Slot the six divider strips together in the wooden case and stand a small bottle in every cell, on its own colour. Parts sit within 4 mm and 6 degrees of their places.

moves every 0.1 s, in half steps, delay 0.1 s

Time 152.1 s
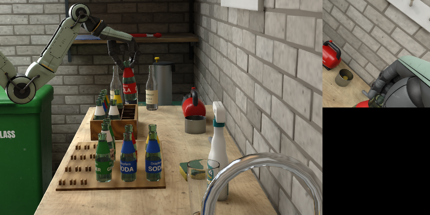C512 R466561729521597508594478524016t520537648i531571650m507573649r486552568e374577689

R457496598503490501500
R459500596503490501500
R459504596502488499500
R458510595502488499500
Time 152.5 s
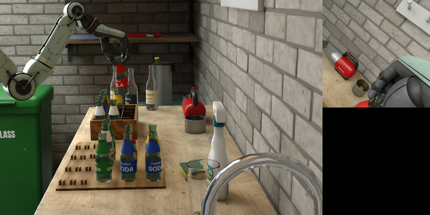C512 R457560751521597510592477532016t520537648i531571650m507573649r486552568e371576699

R460516594502490499500
R464536582502490499500
R472564565503490498500
R482574539503492498500
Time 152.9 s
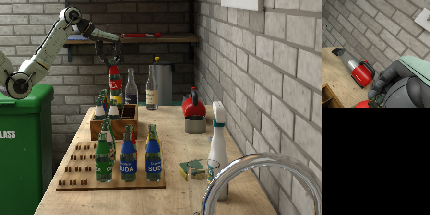C512 R448567771520597513589476539016t520537648i531571650m507573649r486552568e365576706

R491564515502494499500
R498542501
hold
R500502500
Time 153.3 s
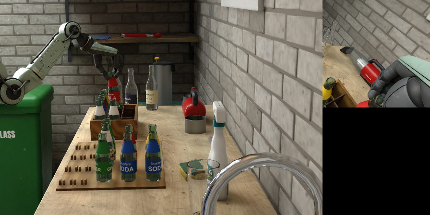C512 R447579774520597514587476542015t520537648i531571650m507573649r486552568e359581702

hold
Rt500519494
R499508498502500499500
R496526500502500496500
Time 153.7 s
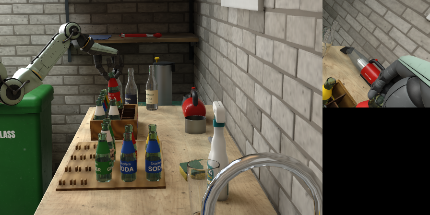C512 R447579775521597514587475542015t519537648i531571650m507573649r486552568e359581702

R496538500
R497536499
R497526499
R495514496
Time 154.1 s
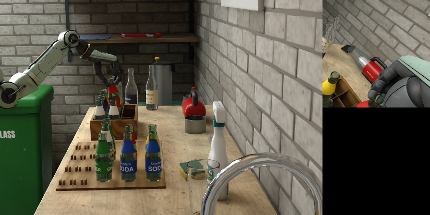C512 R446587775522596515587474542015t519537648i531571650m507573649r486552568e355583699

R498508497
R504510502497500502500
R509526511493500507500
R517544520489500512500
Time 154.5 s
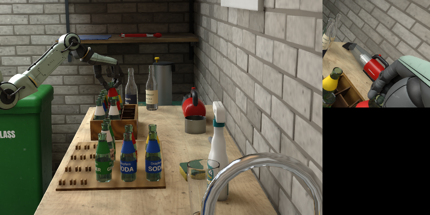C512 R446589774521597514587475542015t519537648i531571650m507573649r486552568e354584699

R516554518487500513500
R509552511491500508500
R502538503
R497518499
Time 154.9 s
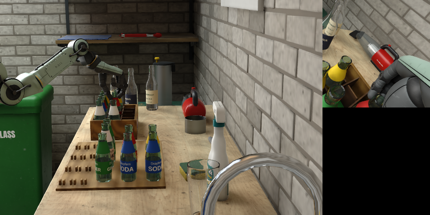C512 R449602778513599505589486544015t519537648i531571650m507573649r486552568e358581702

R496506498
hold
hold
Rt500509497i499495498m500496498
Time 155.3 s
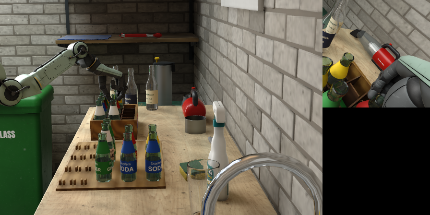C512 R448603778513599506589485544015t519537648i531571650m507573649r486552568e357582702

R500498500t501500500i500499500m500499500
Rt500499500i500501500m500501500
R500496500
R500496500t500500499i500501500m500501500
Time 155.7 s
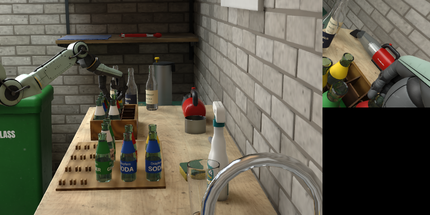C512 R449603778513599506589485543019t519535649i531572650m507574650r486552568e357582702

R500492500i500501500m500501500
R500476500t500496500i500506500m500505500r500500501
R500460496t500491501i500512500m500511500r500498505
R503454475498502501500t500491501i500512500m500511500r500499506
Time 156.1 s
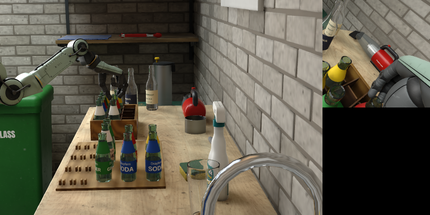C512 R449600778514599506589485543022t519534648i531574650m507576650r486552568e358581702

R510456451500506500500t500494500m501507500r500499506
R514474425500510500500t500498500r501499506
R517492407500512500500r501498505
R517498400500514500500r501498504
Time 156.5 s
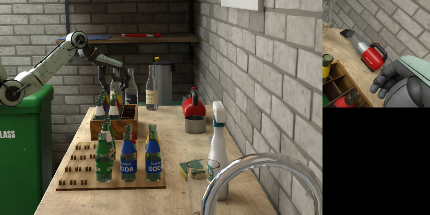C512 R451592765514599505591485539041t519526649i531586650m508586650r486550576e359582700

R519498398499514498500
R518500401499512498500
R518500401500512500500r500500501
R519500398500514500500
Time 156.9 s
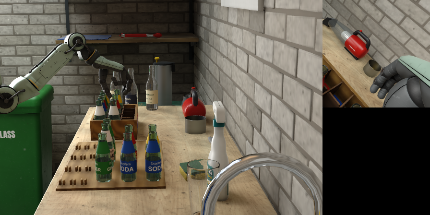C512 R455592742515599505594484529041t519526649i531586650m508586650r487548579e357586690

R517500400497514499500
R518498401497512499500
R518498401499514498500
R518498401499514498500
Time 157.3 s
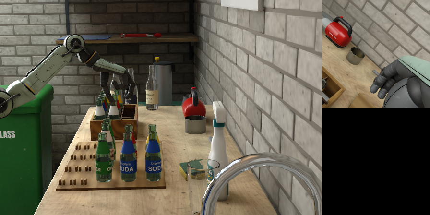C512 R459591720516599503597484520041t519526649i531586650m508586650r487548580e356588682

R518498401500512500500
R518500401500514500500
R517500400499514498500
R518498401499512498500
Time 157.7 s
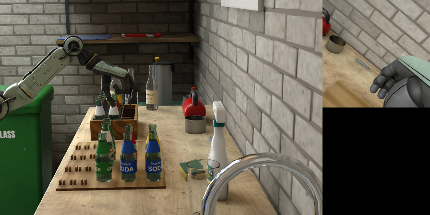C512 R463591700517599502598483511041t519526649i531586650m508586650r487548580e355589675

R518498401499514498500
R518498401499514498500
R518498401499514498500
R518498401499512498500
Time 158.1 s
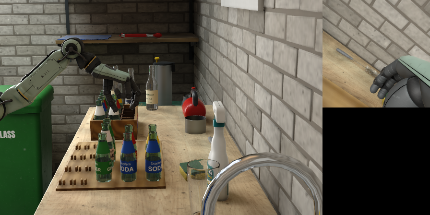C512 R467591678518598500598482501041t519526649i531586650m508586650r487548580e356589668

R518498401500512500500
R518498401500514500500
R517500407499514498500
R512508429497510499500
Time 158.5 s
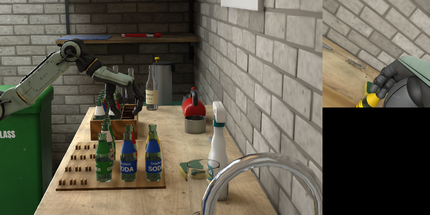C512 R472590652518598499598482490041t519526649i531586650m508586650r487548580e360587662

R507512455497506499500
R503508482499504498500
hold
hold
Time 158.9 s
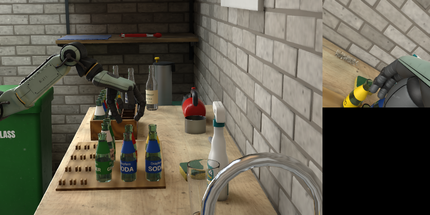C512 R473592644519598498597481486041t519526649i531586650m508586650r487548580e360587658

hold
R500514500t501502500i500498500m500498500
R498526501t501506500i500495500m500495500
R498534501
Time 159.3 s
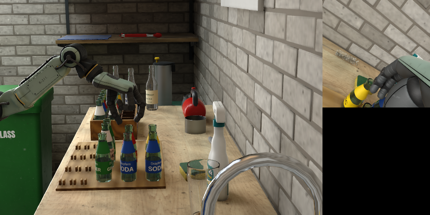C512 R473594644519598497597481486040t519527649i531585650m508585650r487549580e360587659

R499536503t500505500i500495500m500495500
R500532500t500504500i500495500m500495500
R500526500t499504500i500495500m500495500
R498516501t500504500i500495500m500495500
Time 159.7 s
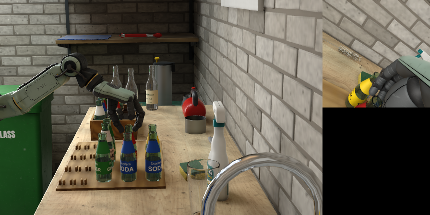C512 R473601644519598497597481486028t520532649i531580650m508580650r487549580e356589659

R498504501t500504500i500495500m500495500
Rt500504500i500495500m500495500
Rt500499500i500495500m500500499
Ri499497500
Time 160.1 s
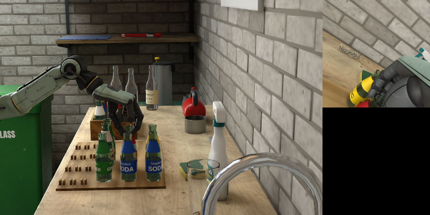C512 R473603644519598497597481486019t520536649i531573650m508575650r487548580e355589660

Rt501509498i499497499m500496498r500500499
Rt502518495i498495498m499491498r500500496
hold
R500496500i499494498r500500496
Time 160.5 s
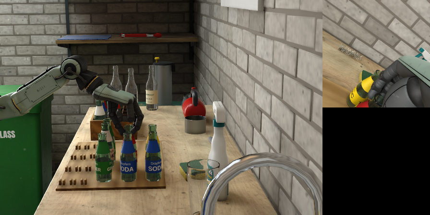C512 R473603644519598497597481486017t520537649i531572650m508574650r487549577e355589660

R499478506t500515496i499493498r500500497
R499458517500498500500t500514496r500500497
R498460553501492502500t500516495i499492497m500491496r500500497
R494470589502488503500i499493498m500492497r500500497
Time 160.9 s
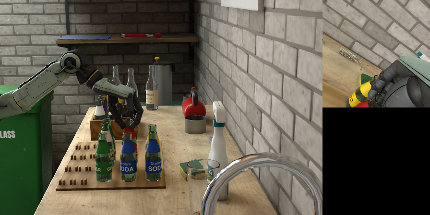C512 R473597647519598498597481487016t520537649i531572650m508574650r487549573e357588660

R495474605502486503500t500518495i499492497m500491496r500501497
R496474606501486502500t500520494m500490496r500501497
R495476605501486502500t501521494i498491497
R494476603504486502500r499501498
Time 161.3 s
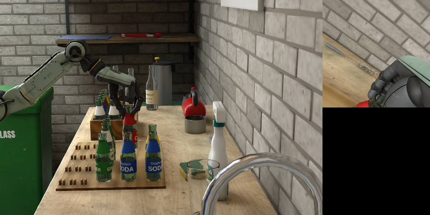C512 R472592671517599500598483497016t520537649i531571650m508573650r487550570e359588665

R494476603504486502500
R494476603504486502500
R495476605504488502500t500520493r500502499
R494476603502488503500
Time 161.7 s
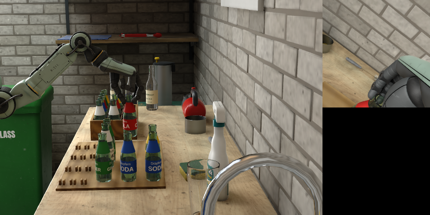C512 R470587694515599504599484507016t520538649i530572650m508574650r486550568e363586673

R494474603502486503500
R494476603504486502500
R494476603504486502500
R494476603504486502500
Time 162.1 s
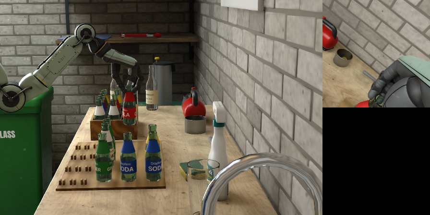C512 R469582717513599507598486516016t520537649i530572650m508574650r486552567e368582681

R496476604504486502500
R496474604503486501500
R494474603503486501500
R494476603504486502500
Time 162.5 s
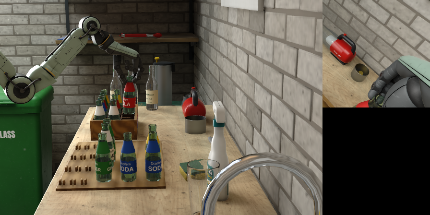C512 R468576741510599509596488527016t520537649i530572650m508574650r486552567e373577691

R494476603504486502500
R494478603503488501500i499492497m499489495
R494490600503486501500
R495508590504486502500
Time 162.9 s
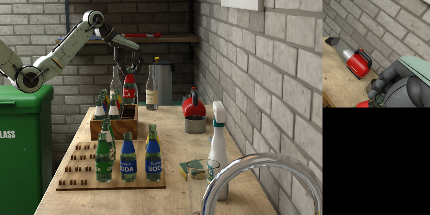C512 R466572764507599512593489536016t520537649i531572650m508573650r486552567e377570703

R497528559504490502500
R499540524503494501500
R499528503
hold
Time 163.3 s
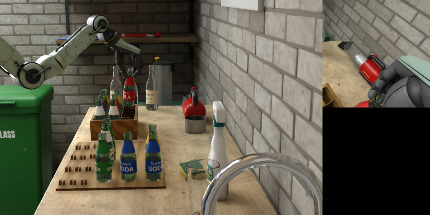C512 R466579775505599513590490542015t520537649i531571649m507573649r486552567e377567708

R499498498
hold
hold
hold
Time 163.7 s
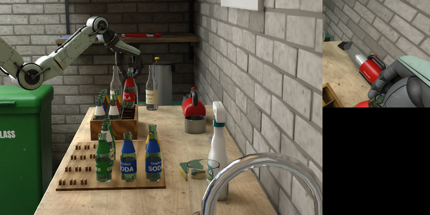C512 R466579775505599514590489542015t520537649i531571649m507573649r486552567e377568707

R499518498503500501500
R500536500504500502500
R500540500
R502530499
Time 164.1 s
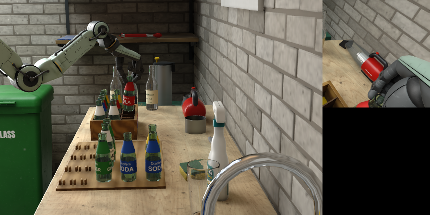C512 R466584775504599515590490542015t520537649i531571649m507573649r486552567e375569706

R502520496
R502510496
R497510499499500498500
R492518505497500495500
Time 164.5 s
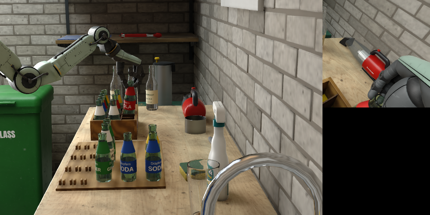C512 R466588775504599515590490542015t520537649i531571649m507573649r486552567e374571705

R483536515491500489500
R479550520487500487500t499520494i499493498
R482554513491500489500
R490546506496500493500
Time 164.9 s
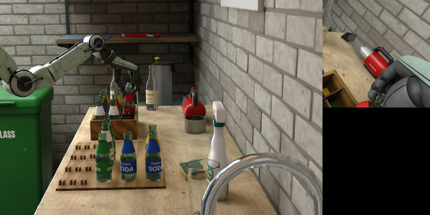C512 R463597778512599508589486543015t519537649i531571650m507573649r486552567e369574705

R497532499498500497500
R500514500
hold
hold
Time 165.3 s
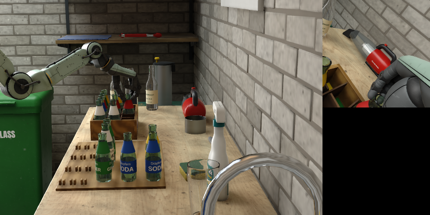C512 R463603778514599507589484543015t519537649i531571650m507573649r486552567e366576705

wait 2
Rt500515495i499495498m500491496
Rt500505499i500498500m500497499
R500498500t500499500i500501500m500501500
hold
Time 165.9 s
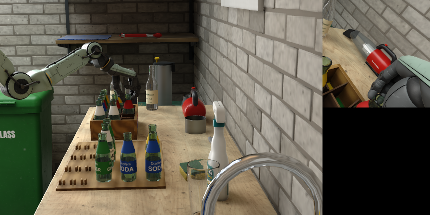C512 R463603778514599507589484543016t519537649i531571649m507573649r486552567e366576705

R500496500i500501500m500501500
R500492500t500499500i500501500
R500476500t500498500i500503500m500503500
R500458496t500494500i500509500m500507500r500498503
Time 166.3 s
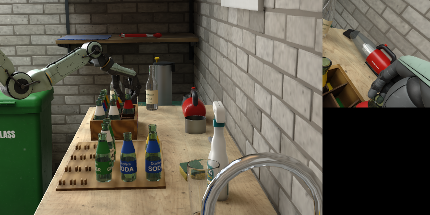C512 R463603778514599507589485543020t519535649i531573650m507575650r486552567e366576705

R506452475500502500500t500491500i500511500m500510500r500497507
R511458450498506501500t501493500i500510500r500497508
R516474424500510500500m501505500r500498508
R522490406500512500500r500499505
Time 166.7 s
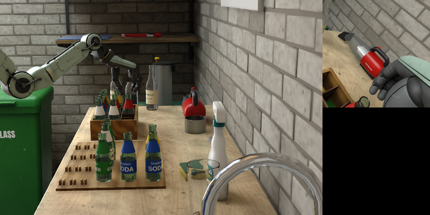C512 R464593773514599506590484541038t519527649i531584650m507584650r486549573e368575704

R522498399500512500500r500500504
R522500399500512500500i499500500
R523500401499514498500
R523498401499514498500
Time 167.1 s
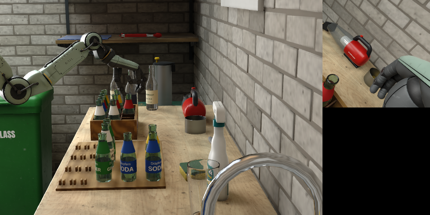C512 R469592751515599506593484533041t519526649i531586650m508586650r486548579e367579694

R520500400498512501500
R521500402498512501500
R523498401499512498500
R523498401499512498500
